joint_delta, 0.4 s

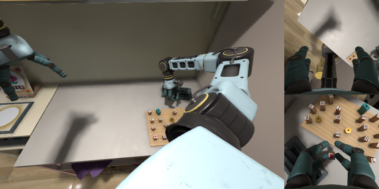R joints 23 90 -50 90 95 -90 -82, 265 -524 904, -46 9 -88, 18 98 1, 13, tips 19 -14 131, 19 15 131, -19 16 132, -19 -16 132. L joints 122 -4 -106 48 -54 98 -39, 514 -31 1225, 0 0 -100, 0 -100 0, 112, tips 19 66 131, 19 -66 131, -19 -66 131, -19 66 131. Torso joints 762. Base. Camera 106 -60 1459, 44 -48 -76, -74 -68 0

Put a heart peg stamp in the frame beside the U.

R556405531336325438225501t500500500i500500500m500498499r500503499 L500501500501500500500500 B500500500
